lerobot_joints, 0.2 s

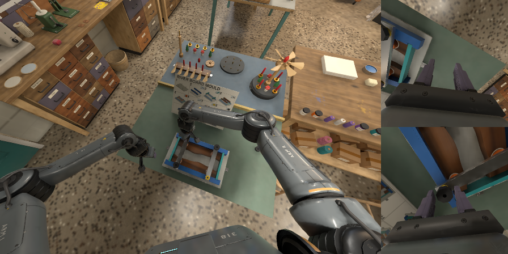R joints 64 11 -92 68 -73 -21 105, 481 -45 924, 0 0 -100, -63 77 0, 46. L joints 63 41 -92 102 -74 -24 133, 400 194 952, 0 0 -100, 26 97 0, 46. Torso joints 598. Base. Head -12 67. Camera 217 -12 1707, 38 -8 -92, -20 -98 0
{"right_j1.pos": 64.2, "right_j2.pos": 11.1, "right_j3.pos": -91.9, "right_j4.pos": 67.9, "right_j5.pos": -73.4, "right_j6.pos": -20.7, "right_j7.pos": 104.9, "right_grip.pos": 49, "left_j1.pos": 63.3, "left_j2.pos": 41.0, "left_j3.pos": -92.2, "left_j4.pos": 102.3, "left_j5.pos": -74.0, "left_j6.pos": -23.6, "left_j7.pos": 133.4, "left_grip.pos": 49, "t1.pos": 598.0, "forward.pos": 0.0, "left.pos": 0.0, "turn_left.pos": 0.0, "pan.pos": -11.6, "tilt.pos": 67.0}

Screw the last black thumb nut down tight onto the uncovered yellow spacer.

{"right_j1.pos": 65.8, "right_j2.pos": 11.6, "right_j3.pos": -93.4, "right_j4.pos": 69.7, "right_j5.pos": -73.5, "right_j6.pos": -19.2, "right_j7.pos": 95.2, "right_grip.pos": 49, "left_j1.pos": 63.3, "left_j2.pos": 40.9, "left_j3.pos": -92.2, "left_j4.pos": 102.3, "left_j5.pos": -74.0, "left_j6.pos": -23.6, "left_j7.pos": 133.5, "left_grip.pos": 49, "t1.pos": 598.0, "forward.pos": 0.0, "left.pos": 0.1, "turn_left.pos": 0.0, "pan.pos": -11.6, "tilt.pos": 67.0}
